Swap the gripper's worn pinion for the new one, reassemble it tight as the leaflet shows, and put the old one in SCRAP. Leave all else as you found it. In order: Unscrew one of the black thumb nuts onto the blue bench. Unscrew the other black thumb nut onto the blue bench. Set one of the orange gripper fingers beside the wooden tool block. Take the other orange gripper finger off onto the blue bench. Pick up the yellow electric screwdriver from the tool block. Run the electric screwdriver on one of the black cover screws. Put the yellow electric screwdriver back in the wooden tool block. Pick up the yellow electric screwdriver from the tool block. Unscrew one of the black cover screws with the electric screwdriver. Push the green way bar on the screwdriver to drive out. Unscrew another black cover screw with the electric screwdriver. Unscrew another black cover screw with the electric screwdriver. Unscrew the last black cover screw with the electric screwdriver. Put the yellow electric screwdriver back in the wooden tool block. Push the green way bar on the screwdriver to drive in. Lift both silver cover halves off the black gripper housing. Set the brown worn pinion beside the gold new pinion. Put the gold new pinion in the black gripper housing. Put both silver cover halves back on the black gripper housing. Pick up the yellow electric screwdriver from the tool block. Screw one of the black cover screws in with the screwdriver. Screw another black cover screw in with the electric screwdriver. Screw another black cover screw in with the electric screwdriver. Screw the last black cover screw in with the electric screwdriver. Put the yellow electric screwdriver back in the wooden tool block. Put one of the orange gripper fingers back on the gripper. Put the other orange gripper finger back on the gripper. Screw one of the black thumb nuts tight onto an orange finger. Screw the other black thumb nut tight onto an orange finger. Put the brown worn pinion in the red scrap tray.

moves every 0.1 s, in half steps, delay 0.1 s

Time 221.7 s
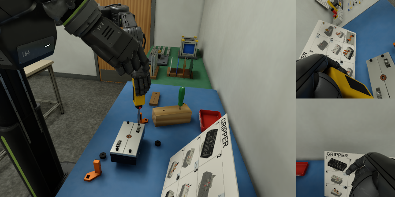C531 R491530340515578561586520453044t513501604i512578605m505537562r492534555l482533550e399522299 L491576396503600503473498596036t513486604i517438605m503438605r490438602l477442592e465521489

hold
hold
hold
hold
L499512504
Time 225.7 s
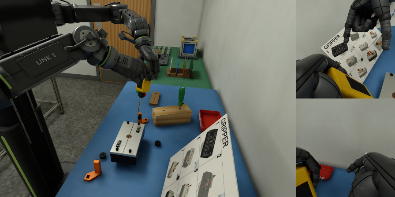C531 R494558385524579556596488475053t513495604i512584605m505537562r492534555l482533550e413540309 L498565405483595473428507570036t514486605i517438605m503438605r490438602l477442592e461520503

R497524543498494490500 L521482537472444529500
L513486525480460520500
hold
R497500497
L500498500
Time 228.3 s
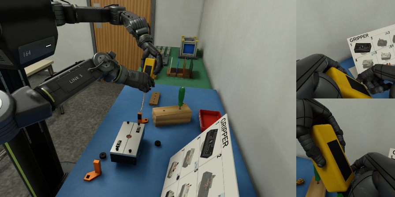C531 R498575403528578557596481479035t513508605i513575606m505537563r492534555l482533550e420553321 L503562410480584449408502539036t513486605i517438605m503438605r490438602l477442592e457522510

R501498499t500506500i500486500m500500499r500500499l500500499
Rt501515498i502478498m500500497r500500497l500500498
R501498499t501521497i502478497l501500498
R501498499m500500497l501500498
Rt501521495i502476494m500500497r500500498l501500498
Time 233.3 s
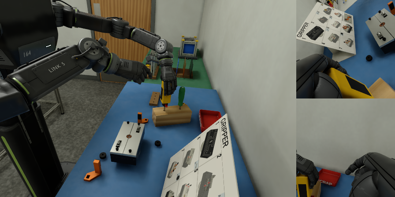C531 R494561393529577557596479479044t512501605i513578605m505536562r492534555l482533550e414544312 L522595430503600502484499599037t513487605i517437605m503437605r489437602l477442592e461537497

Lt500501500i500498500m500498500r500498500l500497500
Lt500501500i500498500m500498500r500497500l500497500
Lt500505499i500495500m500495500r500494500l500493500
Lt500509500i500490500m500490500r500489500l500485500
Lt499507500r500492500l500486499
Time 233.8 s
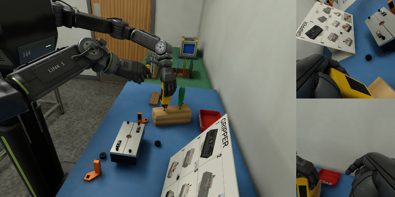C531 R494561393529577557596479479044t512501605i513578605m505536562r492534555l482533550e414544312 L522596430504600502484499599044t513490604i517434605m503434605r489434602l477438592e461538496

Lt499503500i500495500r500495500
hold
hold
L497470500
L497444500
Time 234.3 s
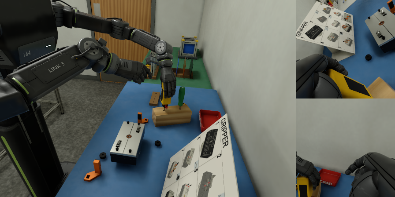C531 R494561393529577557596479479044t512501605i513578605m505536562r492534555l482533550e414544312 L522596430504600502484499599059t513496604i518425605m503425605r489425602l477427592e461538496

L497422500
L496418502
L497416500e504460504
L497422500e504460501
L497446500e503472500
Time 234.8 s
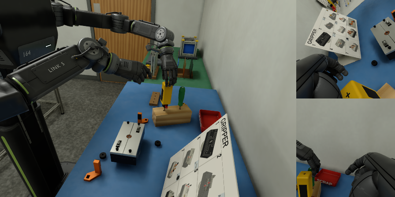C531 R494561393529577557596479479044t512501605i513578605m505536562r492534555l482533550e414544312 L522580430504600502483499599059t513496604i518425605m503425605r489425602l477427592e461531499

Le503486497
hold
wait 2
L496498502
Lt500501500i500498500m500505499r500501500
Lt500506500i498493500m500519492r500514497l500502500
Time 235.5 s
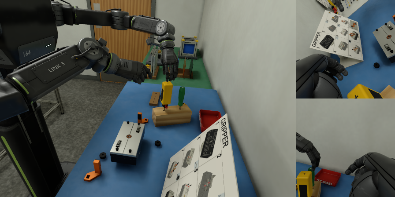C531 R494561393529577557596479479044t512501605i513578605m505536562r492534555l482533550e414544312 L522575430504600502484499599059t513496604i518425605m503425605r489425602l477427592e462527500

Lt500511500i496489499m501531477r501534483l503525498
Lt500512499i496489498m502531466r502538463l505540480
Lm502518468r502524460l504533462
Lr501508475l501513464
Ll500501480
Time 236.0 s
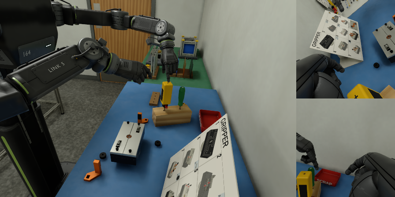C531 R494561393529577557596479479044t512501605i513578605m505536562r492534555l482533550e414544312 L522575430504600502484499599059t512509604i513412604m505462571r491466568l482467572e462527500

Lm500500497r500500498l500499492
Lr500500498
Ll500499498
Lr500500498
hold
R496506496497500500500t500502500i500498500 L494502498500496500500t500498501i499508502r500499498
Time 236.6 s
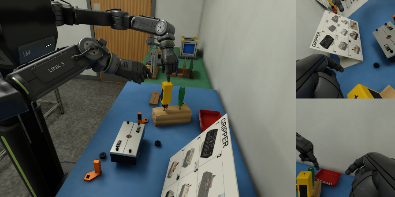C531 R494561393529577557596479479044t512501605i513578605m505536562r492534555l482533550e414544312 L522575430504600502484499599060t512510603i513412604m505463563r491467557l482467550e462527500

R487536470492500506500t500508500i500492500 L473514482496472504500t500492501i499514502
R477570442484500512500t500511500i500489500 L448530465491444508500t500488501i500516501
R470594420478500515500t500511500i500489500 L428544452487426512500t500489501i500512500
R465602413477500517500t500501500i500498500 L419550447484420512500i500510500
R465606410476500518500t501508499i501491499m500500499r500500499l500500499 L416560447482420514500t500496499i500505500
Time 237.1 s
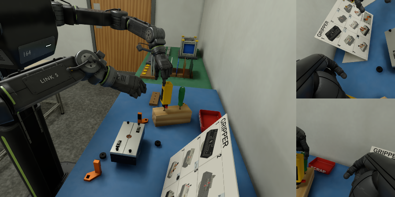C531 R490574383523584550597484481027t512512605i513566606m505536562r492534555l482533550e409544308 L514581424499600498453501588039t513498606i513430605m505463563r491466555l482467550e460527504

R468606410476500518500t500501500i500498500m500500501r500500501l500499500 L419570447481420515500t500497498i500505500
R468608413476500518500t500503500m500500501r500500501e468492482 L422586447481420515500t500493499
R469608414476500518500e472496486 L425594446481420512500t500490500
R467606414476500518500 L423602448482420511500t500497500i500505499l501500499
R468600418477500520500l500501500 L426598451484422509500t501488499i502515497m500500498r500500498l501500498
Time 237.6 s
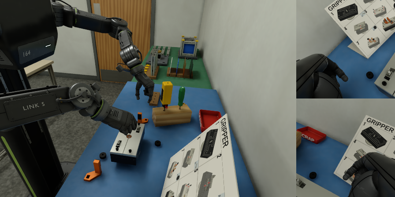C531 R483598363511593534598494483023t513514604i513564606m505536563r492534556l482532550e399544303 L496598412494598483411502545026t513488605i512436605m505463563r491466555l482467550e459538503

R475568443484500512500 L447570466488444508500t500497500i500499500m500500499r500501500l501500500e484576451
R487532472 L472536483t500491499i500504500r501500500l500501500
R494508495496500502500 Lt499502500i499492501m500500501r500500501l500500501
hold
Rr500500499
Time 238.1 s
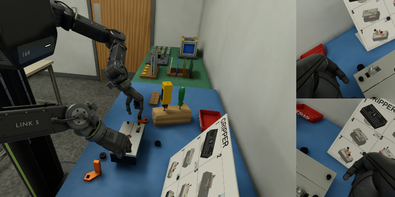C531 R479610353504597525599500484023t513515605i513564606m505536563r492534556l482533550e396544302 L488610406496597475401500516018t513482604i513440605m505463562r492466555l482467550e456552495

Lt500502500
hold
R500498503 L500498500
L501498501
hold
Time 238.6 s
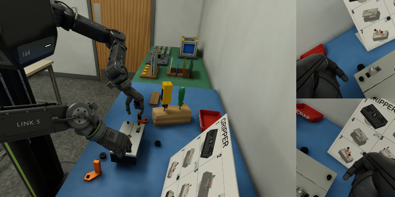C531 R479610353504597525599500484023t513515605i513564606m505536563r492534555l482533550e396544303 L488610406496597475401500516023t512485604i513436605m505463562r491466555l482467550e456552495

hold
R499496501
hold
hold
R497518503 L497518503
R497538503 L497538503
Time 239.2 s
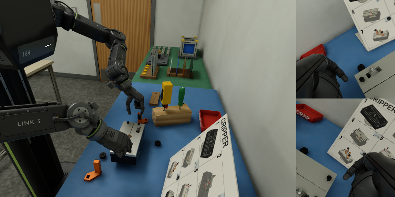C531 R480609353504597525599500484023t513515605i513564606m505536563r492534555l482533550e396544303 L489610406496597475401500516023t512485604i513436605m505463562r491466555l482467550e456552495

R496552504 L496550502
R498552506 L494550500
R499536510501500499500 L496534496
R499518513 L494518492
R500504518 L495504488
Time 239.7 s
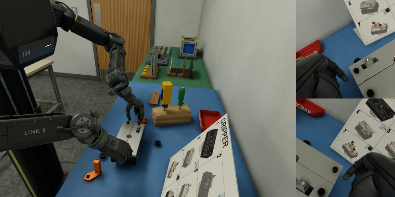C531 R480619354504597525599500484023t513515605i513564606m505536563r492534555l482533550e397549305 L488619405496597475401500516023t512485604i513436605m505463562r491466555l482467550e454557493

R500500518 L495500485
R501500520 L495500485
R501498520 L495500485
hold
Rt503500500 Lt503500501
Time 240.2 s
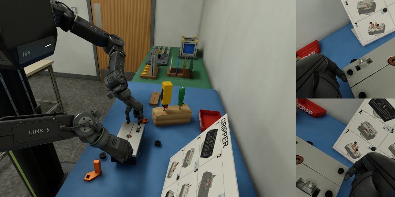C531 R480620356505597525599500483023t510515604i511564605m505536563r492534555l482533550e398551306 L488620402496597475401500516023t510485604i511436605m505463562r491466555l482467550e454558490

Li502501501
Rt504500500i502498500 Lt505500501
Rt505500501
Lt506500500
R501494514t506501501i503498500 L495496493i503501500
R501488514t507501500 L495490493t507500500
R501472514 L495472493e510484498
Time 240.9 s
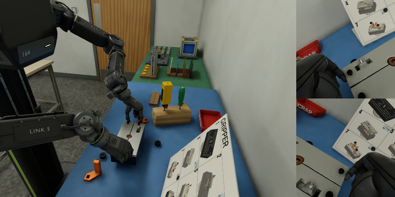C531 R480619356504597525598500483023t510515605i511564605m505536563r492534555l482533550e398551306 L488620402496597476401500515023t510485604i511436605m505463562r491466555l482467550e454558490

R498456514i503497500 L495454493t507499500e514476502
R498442514t508501500e506472490 L494442492t508499500e516472503
R498442514i504497500 L494442492i504501500e513474501
R498456514t509501500 L494456492t509499500i504502500
hold
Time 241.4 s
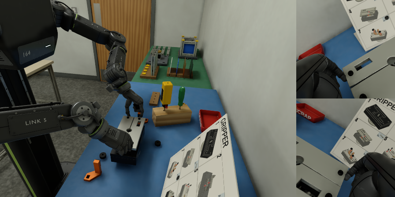C531 R480610356505597524598500483022t510515604i512564605m505536563r492534555l482533550e398546304 L488610403496597476401500515023t511485604i512435605m505463562r491466555l482467550e456553491

Rt510501500 Lt509499500
Ri504497500 Li504503500
Lt510500500
R498494520t510501500 L493492496i504504501
R490486550t511501500 L485484526t511500500i505504501
R482476586i504497500 L477476562
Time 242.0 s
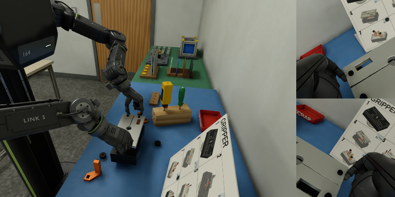C531 R480609357505597525599500483022t511515604i512564605m505536563r492534555l482533550e398545304 L488609403496597476401500515023t511485604i512436606m505463562r491466555l482467550e457553492

R474474613 L470474588
R473478623 L469478598e472476595
R473486623t511501499 L468486597t511499500e466474593
R473490621 L470492594e460472590
R472494619t511501500 L469494593i503501499e451474588
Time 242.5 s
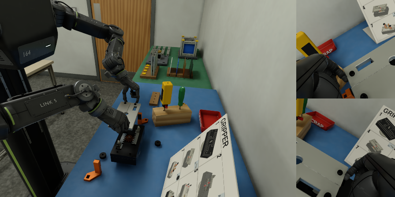C531 R475605377505597524598499483023t512515604i513564605m505536563r492534555l482533550e404551309 L482605424497597476401500515022t512485604i513438606m505463562r491466555l482467550e451549510

R472496619503496500500 L469498593e446472585
R472504619t512501500 L467504591497502500500e441474579
R474512613 L468514587i503500500e440476570
R476528602i504497501 L470530575t512498500
R478544591e525544568 L475546564
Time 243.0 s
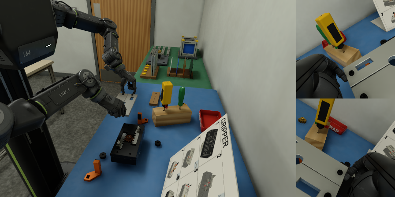C531 R470607400504597524599500483023t512515604i513563605m505536563r492534555l482533550e414560321 L477607446497597475401501515023t512485604i513436605m505463562r491466555l482467550e438542529

R480566576e514546563 L477566550
R483580568e504546559 L480580541i503502501
R485586559t513502500i504498500e496546555 L481586531
R488584553e493542553 L482584527
R489580546e492538549 L484582518t513499500i504503500
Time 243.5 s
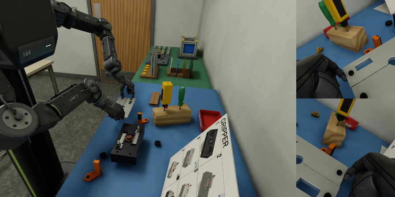C531 R467623413504597524599500483023t512514604i513563606m505536563r492534555l482533550e416570334 L474623460497597476401500515023t512484604i512435606m505463562r491466555l482467550e429544536

R490574539i503498499e491534543 L487576512t513500500
R492556530t513502500 L489558501i504503500
R496536520 L491538492i504503500
R497520513 L494520486
R496510510 L495510485497500500500t513499499
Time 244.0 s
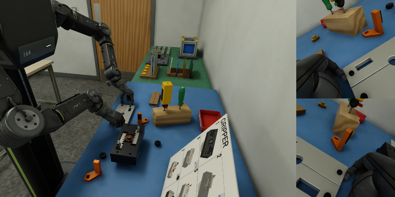C531 R465637417504597524599500484023t512515605i513564605m505536563r492534555l482533550e414576341 L473637464497597476401500515022t512485605i513437605m505463562r491466555l482467550e428550534

R496502502 L495502493
R495498493t513502499 L496502502
R496498486 L499500510
R495498482 L501500514i502501500
R495498485t508502500i499500501 L501498511t508500500
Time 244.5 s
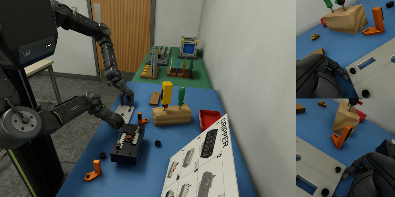C531 R465638416504597525599500485021t518516604i516562605m505536563r492534555l482533550e413577340 L473638466496597475401500516021t518485604i516438605m505463562r491466555l482467550e427550535

R497498492t506501500i497502501 Li499499500
Rt500501500i497502500
Rt498500500 Lt501500500i497499500
R499498499t497500500 Lt499500500i498499500
Rt495499500 Lt498500500i498498500
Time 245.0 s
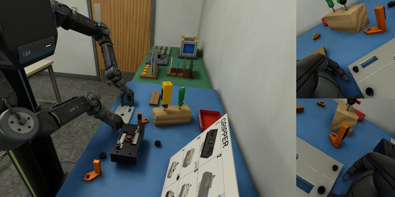C531 R465638414504597525599500484021t521517605i513564605m505536563r492534555l482533550e412576338 L473638467496597474401500516022t523485604i515438605m505463562r491466555l482467550e426549535

Rt493499500 Lt493500500i498499500
R498500496t494499500 Lt492500500i498499500
R497500495t496499500 L497500497t493500500i498499500
Rt498499500
hold
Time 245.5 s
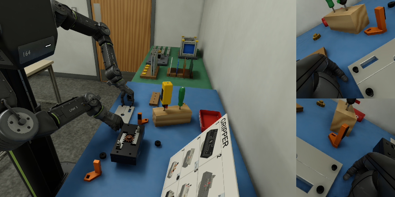C531 R465638414504597525599500484022t514516605i513564605m505536563r492534555l482533550e412576338 L473638467496597474401500515022t514485604i512436605m505463562r491466555l482467550e426549535

L499500499t498501500
hold
Lt498501500
R499488499 L499490499
R499466499e511486491 L499466499t498501500i501500500
R499444499e516478485 L499444499t499500500
R499432499 L497430497t501500500
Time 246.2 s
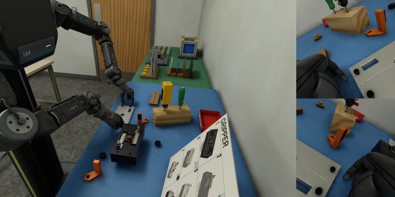C531 R465635414504597525599500484022t513515605i513564605m505536563r492534555l482533550e412576337 L473635467496597474401500515023t512485604i512436605m505463562r491466555l482467550e426548536

R497440497 L496438499t501500500
R499462499 L496462499
L499484499
hold
R499498499
